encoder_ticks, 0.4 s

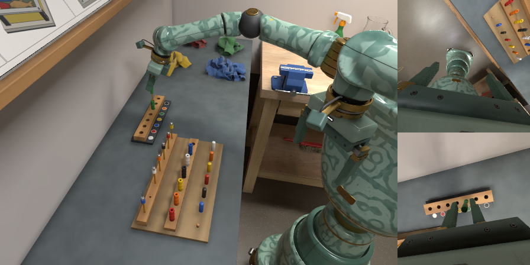R joints 108 70 -119 58 114 -70 42, 510 -666 1009, 28 -20 -94, -57 -82 0, 29. L joints 128 13 -93 104 -92 105 -124, 349 -3 1199, 0 0 -100, 0 -100 0, 110. Torso joints 365. Base. Camera 737 230 1587, -33 -67 -67, -91 41 4
3277,2850,699,2712,3342,1257,2528,29,3502,2200,986,3235,1005,3242,639,110,365,0,0,2048

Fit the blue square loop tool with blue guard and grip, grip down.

3309,2880,699,2768,3316,1231,2567,29,3503,2200,987,3237,1005,3241,640,110,365,0,0,2048
